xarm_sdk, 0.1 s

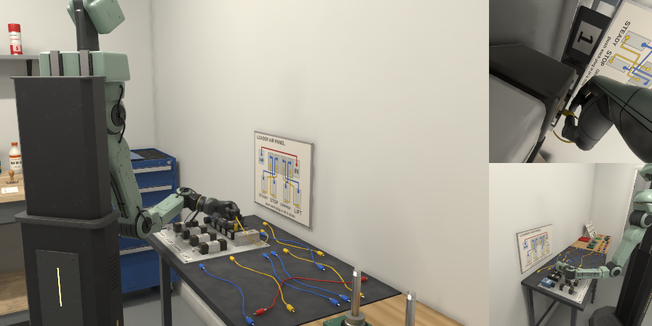R 505 -302 62, -64 -72 -26, 76 -65 -4, 1, tips 23 41 129, 24 69 132, 8 54 76, -13 52 67. Base. Camera -1187 -768 651, 95 24 -19, 25 -97 0
arm.set_servo_cartesian([505.3, -302.3, 61.7, -171.3, 74.7, 57.7])
arm.set_gripper_position(10)
arm.move_thumb(22.6, 41.2, 128.8)
arm.move_index(24.4, 69.0, 131.8)
arm.move_middle(8.0, 54.2, 75.9)
arm.move_ring(-13.5, 52.2, 66.9)
base.move(0.0, 0.0, 0.0)

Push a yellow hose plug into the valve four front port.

arm.set_servo_cartesian([504.6, -302.6, 61.3, -170.9, 74.7, 58.0])
arm.set_gripper_position(17)
arm.move_thumb(22.6, 40.2, 128.8)
arm.move_index(24.5, 69.2, 131.5)
arm.move_middle(8.0, 54.2, 76.0)
arm.move_ring(-13.4, 51.5, 67.4)
base.move(0.1, 0.0, 0.0)
